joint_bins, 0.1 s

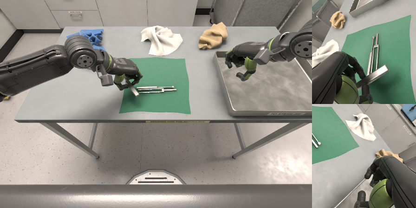R joints 63 72 -58 120 72 -65 23, 456 -267 942, 1 0 -100, 91 42 1, 16, tips 17 25 106, 17 69 108, 6 43 74, -10 41 66, -21 40 59. L joints 69 48 -76 112 72 -56 7, 456 96 870, 0 -1 -100, -56 83 -1, 6, tips 18 -30 106, 19 -57 108, 7 -45 63, -11 -42 56, -22 -42 51. Torso joints 371. Base. Head 0 58. Camera 91 -1 1325, 53 0 -85, 0 -100 0

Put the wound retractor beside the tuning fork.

128 128 128 128 128 128 128 44 128 128 128 128 128 128 128 128 128 128 128 128 128 128 128 127 123 128 131 113 122 151 0 128 128 128 128 128 128 128 128 128 128 128 128 128 128 128 128 128 128 128 128 128
